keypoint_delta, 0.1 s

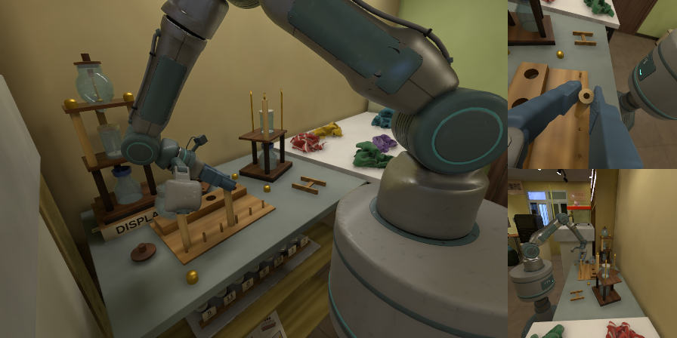R -86 302 577, 68 65 35, 47 0 -88, 20. Base. Camera 453, -2 41 91, 100 6 0

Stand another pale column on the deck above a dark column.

R501480500504501492494501509 B500500500
